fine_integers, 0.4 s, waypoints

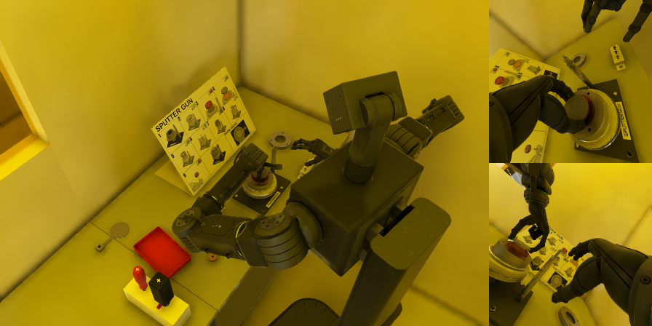R 390 -232 152, 70 31 -64, 59 25 77, 72, tips 12 -3 105, 20 81 105, 5 82 105, -9 34 55, -18 33 50. L 447 -89 124, -3 -2 -100, -69 72 1, 44, tips 12 -10 105, 20 -67 105, 6 -67 105, -8 -35 48, -18 -34 44. Base. Camera -237 588 1249, 50 -44 -75, -66 -75 0
39028,-23196,15241,13715,20811,9735,7238,1227,-338,10462,2026,8147,10537,539,8174,10533,-875,3358,5549,-1838,3264,5010,44728,-8878,12412,11647,-28838,72,4426,1248,-1020,10461,2022,-6731,10528,590,-6679,10543,-822,-3468,4804,-1796,-3386,4362,0,0,0

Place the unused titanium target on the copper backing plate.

39021,-23170,15252,13713,20812,9730,7188,1232,-332,10464,2022,8149,10536,536,8104,10552,-879,3350,5546,-1792,3316,4971,44756,-8909,11920,11727,-29007,63,2920,1348,-2729,10240,1899,-5788,10429,572,-5867,10387,-833,-3435,4855,-1766,-3390,4364,6,-12,-3
